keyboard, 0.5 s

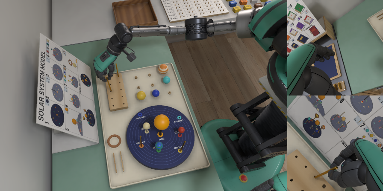R -170 788 600, 0 100 1, -88 1 -48, 0, tips 15 40 124, 16 57 126, 7 44 70, -10 41 62, -21 39 56. L 293 591 111, 0 100 0, 94 0 35, 96, tips 15 12 123, 21 -106 124, 4 -106 125, -12 -107 122, -28 -104 102. Base. Camera 911, -1 84 54, 100 2 0

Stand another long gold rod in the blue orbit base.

R> d47 r33 s21 q2
